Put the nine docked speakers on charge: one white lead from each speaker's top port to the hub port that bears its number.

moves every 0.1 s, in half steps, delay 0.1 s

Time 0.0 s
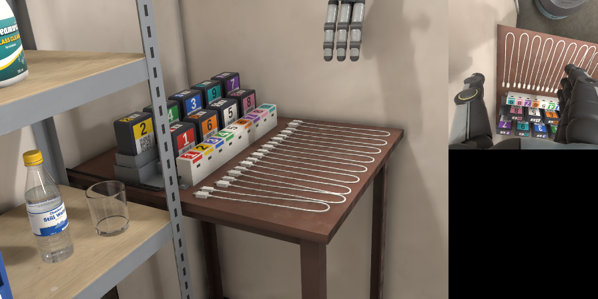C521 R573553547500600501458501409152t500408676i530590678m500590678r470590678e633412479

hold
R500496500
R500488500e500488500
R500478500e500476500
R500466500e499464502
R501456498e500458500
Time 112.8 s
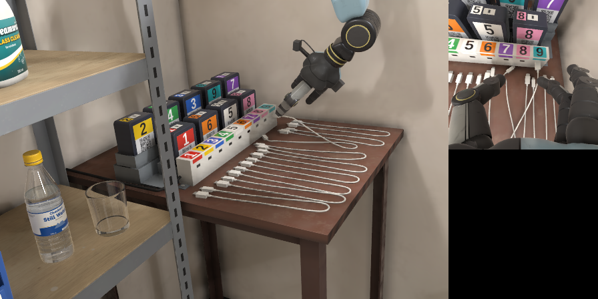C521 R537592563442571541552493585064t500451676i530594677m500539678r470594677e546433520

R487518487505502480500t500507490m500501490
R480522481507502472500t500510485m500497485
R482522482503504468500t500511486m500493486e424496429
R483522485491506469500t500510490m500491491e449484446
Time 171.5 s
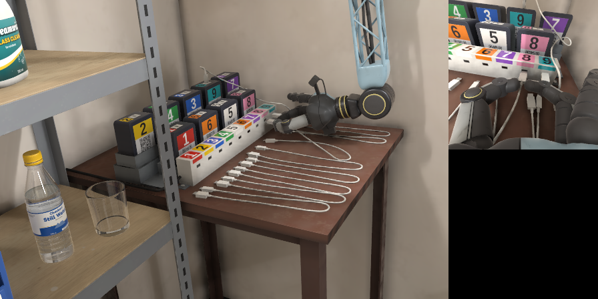C521 R529607569412526540541495591007t500482661i530624658m500512661r470624657e580474540

R491500504
R491498504
R491498504
hold
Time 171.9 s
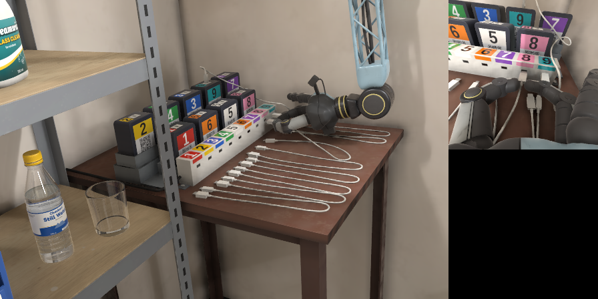C521 R528607570412526541541495591007t500482661i530624658m500512661r470624657e580474540

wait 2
R495500502
R498500499
R501498498
R501496498
R497496501
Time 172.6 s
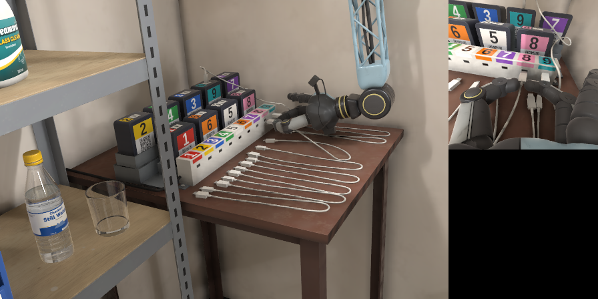C521 R529606569412526541541495591007t500482661i530624658m500512661r470624657e580474540

R495498502
R494500504
R494500504
hold
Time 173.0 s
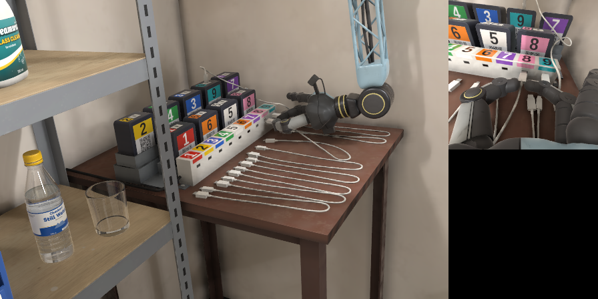C521 R528606570412526540540495591007t500482661i530624658m500512661r470624657e580473540

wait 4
R495498502499502502500
R495500502499506502500
R494500504499506502500e495504497
R491500504499506502500
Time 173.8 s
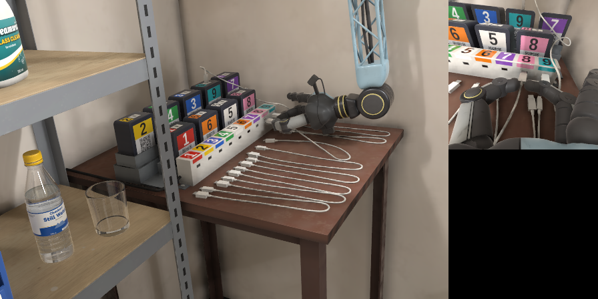C521 R528606570413526543543496590007t500482661i530624658m500512661r470624657e580474540

R488500505499506502500
R488500505502506501500
R487500509502506501500
R484500510501508503500i500504496r500503497
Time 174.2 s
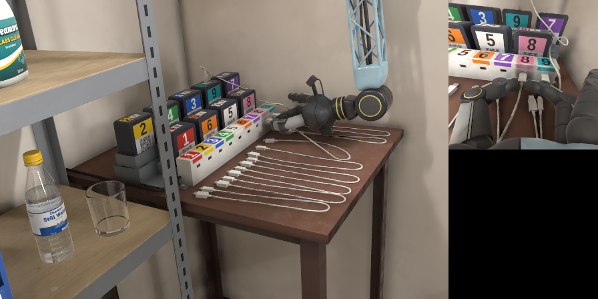C521 R527606570415525546547496588007t500482660i530624658m500512661r470624657e580474540

R480500513501506503500
R480498513503504504500
R480498513r500503497
hold
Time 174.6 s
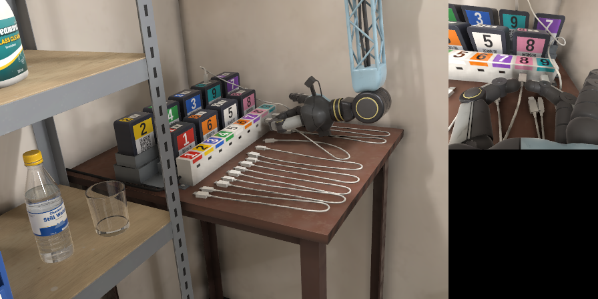C521 R526606570416523549550497587008t500482659i530625657m500513661r470624657e580475540

hold
R482498513
R479498514501500503500
R476498517
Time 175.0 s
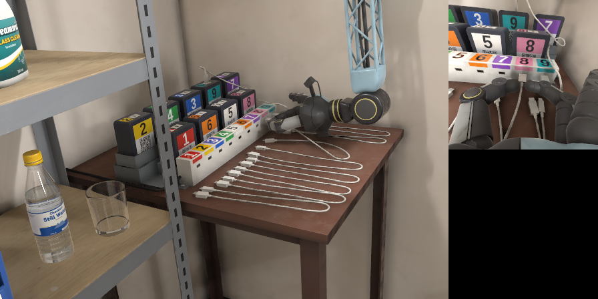C521 R526606570416523550551497586008t500482659i530625657m500513661r470625657e580475540

R472498520
R470498521
R469496522
Rt500511496
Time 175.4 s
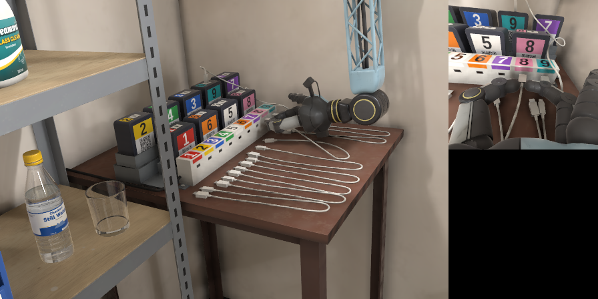C521 R525606571417522551551497586008t500482658i530625657m500513660r470625657e580476540

R470496521
hold
hold
R479498516m500488495
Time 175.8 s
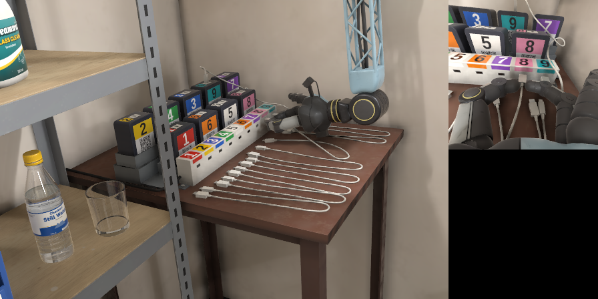C521 R525606571417523551551497586009t500482658i530625657m500513660r470625657e580475540

R487498509
R494500504
R500500500
R500500500
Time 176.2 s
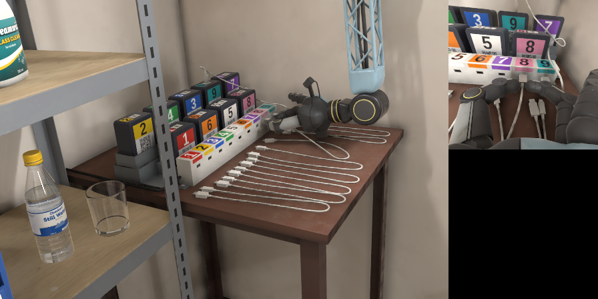C521 R525606571416522550551497586008t500483659i530625657m500514661r470625657e580476540

hold
hold
R501498503t500498498i500500499m500502499r500500499
R504498502t500493498m500506498
